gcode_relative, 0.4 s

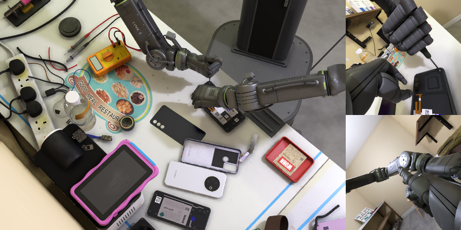R 340 -64 134, -64 76 11, 77 62 15, 0, tips 59 78 67, 19 36 49, 5 34 43, -10 33 39, -23 30 41. L 455 -99 38, 0 -21 -98, 0 98 -21, 6, tips 12 -26 105, 13 -52 105, 5 -37 62, -8 -34 56, -18 -33 50. Base. Camera 1045 67 1380, -36 -16 -92, -34 94 -3

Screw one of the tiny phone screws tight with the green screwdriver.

T1 G91 G1 X0.1 Y0.3 Z-2.1
T2 G91 G1 X0.0 Y0.0 Z0.0 A0.0 B0.0 C0.0 S6.0
